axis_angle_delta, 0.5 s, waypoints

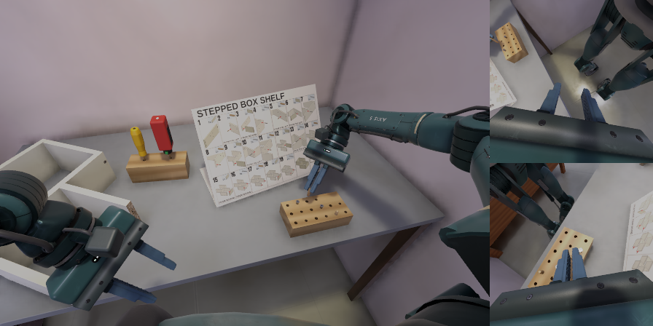R 432 -357 107, -35 60 -72, 87 50 0, 6. L 286 40 215, -21 -49 -85, -63 73 -27, 40. Base. Head -22 42. Camera 107 -31 578, 69 -28 -67, -37 -93 0

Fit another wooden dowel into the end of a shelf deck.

right position: 0.0 0.3 0.8; rotation: 0.43 -0.66 0.62 0.9; gripper: 0.0
left position: 0.1 0.3 0.0
base: 0.0 0.0 0.0
